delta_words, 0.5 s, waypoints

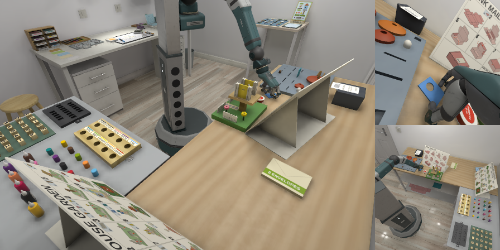R 439 557 952, 10 99 5, 47 0 -88, 28, tips 17 17 110, 16 76 110, 6 45 65. Base. Camera 1357, -1 62 79, 100 2 0

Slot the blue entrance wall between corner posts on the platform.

R left 8 down 1 near 12 tipnear 8 ccw 17 tipleft 11 close 1t499501500i500500500m500500500 B500500500
